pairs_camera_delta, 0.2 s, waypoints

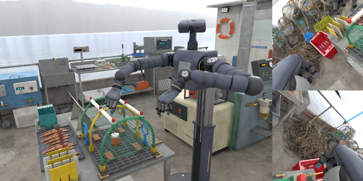R -134 120 1148, -20 96 20, -14 17 -97, 19, tips 15 23 124, 15 71 125, 6 43 74, -10 40 66, -22 39 59. L 145 119 1022, 3 95 30, 93 -14 35, 18, tips 15 -23 124, 15 -71 126, 7 -43 74, -10 -41 66, -22 -39 60. Base. Camera 829, -3 -96 -29

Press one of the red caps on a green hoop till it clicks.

R: position x=-1 y=+1 z=+1 rotation rx=-3.4 ry=+5.1 rz=-6.0 grip=-1 thumb thumb_x=+0 thumb_y=+0 thumb_z=+0 index index_x=+0 index_y=+0 index_z=+0 middle middle_x=+0 middle_y=+0 middle_z=+0 ring ring_x=+0 ring_y=+0 ring_z=+0 little little_x=+0 little_y=+0 little_z=+0 | L: position x=+0 y=+0 z=+0 grip=+1 thumb thumb_x=+0 thumb_y=+0 thumb_z=+0 index index_x=+0 index_y=+1 index_z=+0 middle middle_x=+0 middle_y=+0 middle_z=+0 little little_x=+0 little_y=+0 little_z=+0 | base forward=+0 left=+0 turn_left=+0.0
